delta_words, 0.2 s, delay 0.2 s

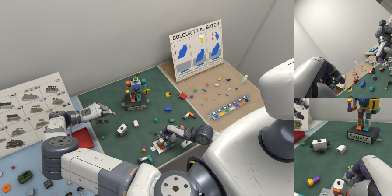R 121 919 443, -58 76 -30, -49 -3 87, 8, tips 15 32 124, 15 63 125, 7 46 62, -10 43 56, -22 42 51. L -134 809 503, 66 71 25, -67 70 -25, 25, tips 15 -19 124, 15 -74 126, 7 -44 74, -10 -40 66, -22 -39 60. Base. Camera 960, 4 79 61, 100 -5 0

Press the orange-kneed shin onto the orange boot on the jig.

R down 10 ccw 1 close 8t504535484i507466483m500500500r500499500l500500500 L right 0 close 1t500500500i500500500m500500500r500500500l500500500 B500500500
